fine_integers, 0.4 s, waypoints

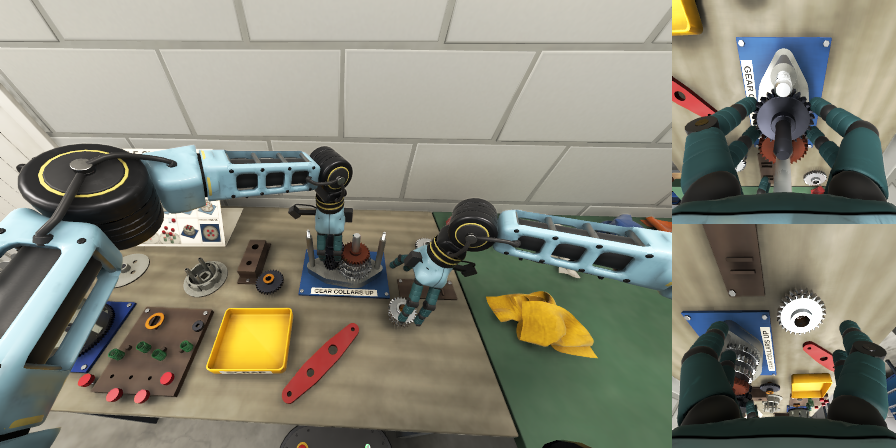R 386 -172 97, 2 28 -96, -100 8 1, 112, tips 19 -66 131, 19 66 131, -19 66 131, -19 -66 131. L 503 -6 121, 0 0 -100, 100 -8 0, 53, tips 19 34 131, 19 -35 131, -19 -35 131, -19 34 131. Base. Head -2 45. Camera 136 -5 563, 71 -3 -70, -4 -100 0
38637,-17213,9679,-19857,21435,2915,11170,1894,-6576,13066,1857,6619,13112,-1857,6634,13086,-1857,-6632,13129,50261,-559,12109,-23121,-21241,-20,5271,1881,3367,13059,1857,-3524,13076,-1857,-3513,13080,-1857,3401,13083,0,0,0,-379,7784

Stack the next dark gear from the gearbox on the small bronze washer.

41606,-17300,10379,-17714,19221,5836,11134,1890,-6608,13051,1857,6586,13104,-1857,6633,13092,-1857,-6634,13136,50284,-567,15287,-23121,-21241,-26,3709,1877,2226,12874,1857,-1834,12802,-1857,-1849,12803,-1857,1721,12813,7,-6,-2,-370,7779
